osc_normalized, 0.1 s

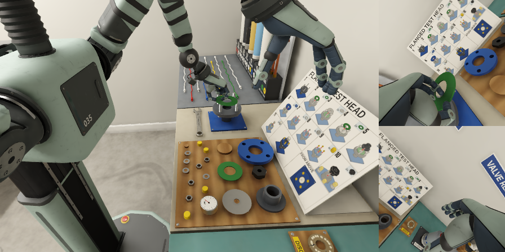R 538 -96 428, 0 0 -100, 100 0 0, 81, tips 13 -10 103, 18 89 104, 3 90 105, -11 90 102. L 438 316 162, 6 -1 -100, -99 -11 -6, 9, tips 15 -24 91, 15 -53 92, 6 -38 53, -8 -36 48. Base. Camera 425 -406 573, -12 80 -59, 99 11 -6

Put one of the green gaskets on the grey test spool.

[0.000, 0.000, 0.000, 0.000, 0.000, 0.000, -1.00, 0.000, 0.000, 0.000, 0.000, 0.000, 0.000, 0.000, 0.000, 0.000, 0.000, 0.000, 0.000, 0.009, 0.141, -0.017, -0.010, 0.004, 0.048, 1.00, 0.000, 0.000, 0.000, 0.000, 0.000, 0.000, 0.000, 0.000, 0.000, 0.000, 0.000, 0.000, 0.000, 0.000, 0.000]
